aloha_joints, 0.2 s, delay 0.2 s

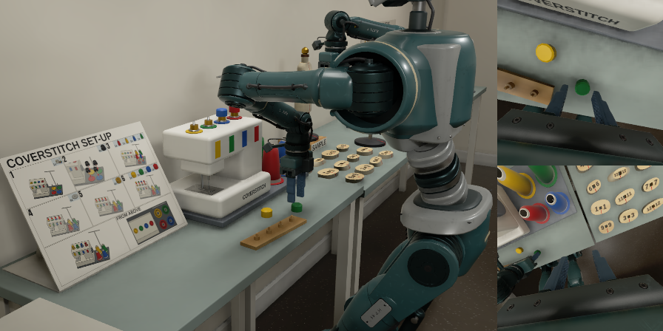R joints 101 75 -83 121 -79 103 -123, 361 -323 299, 1 0 -100, -18 -98 0, 46. L joints 87 1 -117 96 -95 64 -83, 344 -52 47, -1 1 -100, 0 -100 -1, 45. Torso joints 377. Base. Camera -335 1295 599, 50 -81 -30, -85 -53 0
[1.525, 0.011, -2.035, 1.676, -1.667, 1.124, -1.445, 0.41, 1.761, 1.309, -1.448, 2.108, -1.375, 1.799, -2.140, 0.42, 0.377, 0.000, 0.000, 0.000]

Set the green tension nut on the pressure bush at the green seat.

[1.484, -0.014, -2.057, 1.626, -1.691, 1.103, -1.452, 0.37, 1.761, 1.309, -1.448, 2.108, -1.375, 1.799, -2.140, 0.42, 0.377, 0.000, 0.000, 0.000]
